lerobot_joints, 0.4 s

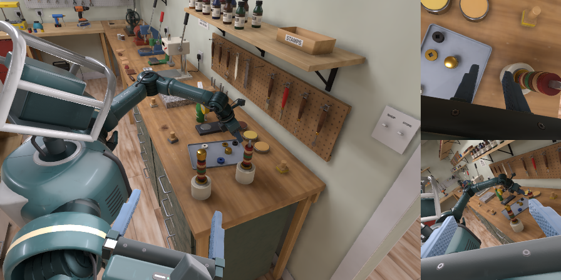R joints 26 65 45 117 -38 82 6, 259 -299 488, 34 94 -7, 90 -35 -26, 110. L joints 106 47 -106 91 -102 68 52, 603 268 171, 48 5 -88, 9 -100 -1, 37. Torso joints 417. Base. Camera 236 -525 778, 24 77 -59, 96 -27 3
{"right_j1.pos": 26.4, "right_j2.pos": 64.9, "right_j3.pos": 45.4, "right_j4.pos": 116.7, "right_j5.pos": -38.0, "right_j6.pos": 82.2, "right_j7.pos": 6.0, "right_grip.pos": 100, "left_j1.pos": 106.3, "left_j2.pos": 47.0, "left_j3.pos": -105.8, "left_j4.pos": 90.7, "left_j5.pos": -101.5, "left_j6.pos": 67.7, "left_j7.pos": 52.4, "left_grip.pos": 34, "t1.pos": 416.8, "forward.pos": 0.0, "left.pos": 0.0, "turn_left.pos": 0.0}

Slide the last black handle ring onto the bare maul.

{"right_j1.pos": 26.5, "right_j2.pos": 65.0, "right_j3.pos": 45.3, "right_j4.pos": 116.7, "right_j5.pos": -38.0, "right_j6.pos": 82.1, "right_j7.pos": 6.0, "right_grip.pos": 100, "left_j1.pos": 101.0, "left_j2.pos": 47.1, "left_j3.pos": -110.0, "left_j4.pos": 80.3, "left_j5.pos": -107.1, "left_j6.pos": 62.1, "left_j7.pos": 59.2, "left_grip.pos": 34, "t1.pos": 416.4, "forward.pos": -0.1, "left.pos": 0.1, "turn_left.pos": 0.0}
